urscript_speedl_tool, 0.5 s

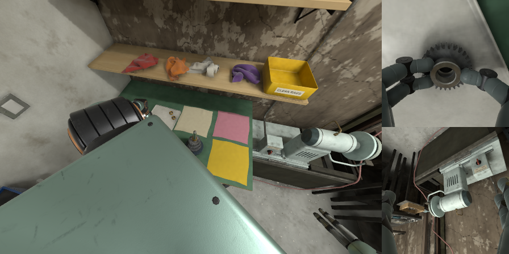R 491 528 -73, 42 82 38, -66 -1 75, 126, tips 0 -75 146, 12 74 147, -12 74 147. L -316 834 554, 1 100 0, -55 0 83, 28, tips 0 25 129, 12 -21 130, -12 -21 130. Base. Head 49 57. Camera 1629, 0 84 54, 100 0 0

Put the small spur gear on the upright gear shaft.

speedl(in_tool([0.000, 0.001, 0.000, 0.00, 0.00, 0.00]), a=5) # right
rq_move(0) # right
set_thumb([0.000, 0.000, 0.000]) # right
set_index([0.000, 0.000, 0.000]) # right
set_middle([0.000, 0.000, 0.000]) # right
speedl(in_tool([0.000, 0.000, -0.026, 0.00, 0.00, 0.00]), a=5) # left
rq_move(228) # left
set_thumb([0.000, 0.000, 0.000]) # left
set_index([0.000, 0.000, 0.000]) # left
set_middle([0.000, 0.000, 0.000]) # left
set_base([0.000, 0.000, 0.000])
set_head([0.00, 0.00])
